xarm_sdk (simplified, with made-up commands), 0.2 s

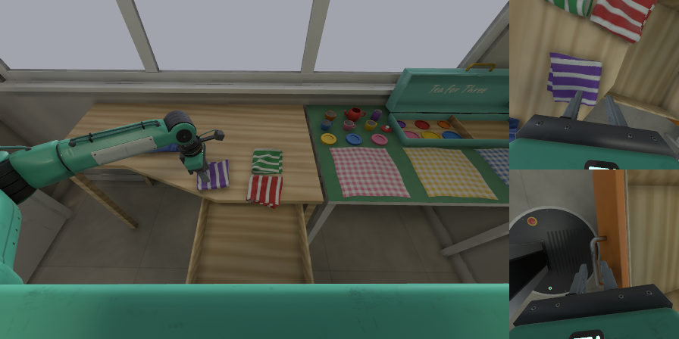R 139 19 696, 26 16 -95, 96 4 27, 26. L 552 168 830, 1 -15 -99, -99 -12 0, 44. Base. Head 0 52. Camera 128 1 1395, 61 0 -79, 0 -100 0
right.set_servo_cartesian([139.1, 18.8, 696.4, 164.1, -8.5, 94.7])
right.set_gripper_position(201)
left.set_servo_cartesian([552.0, 167.8, 830.2, 179.8, -8.5, -83.0])
left.set_gripper_position(343)
base.move(0.0, 0.0, 0.0)
head.move(-0.1, 52.0)

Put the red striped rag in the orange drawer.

right.set_servo_cartesian([139.4, 13.2, 709.4, 164.3, -14.2, 96.1])
left.set_servo_cartesian([552.1, 168.0, 830.1, 179.8, -8.4, -83.0])
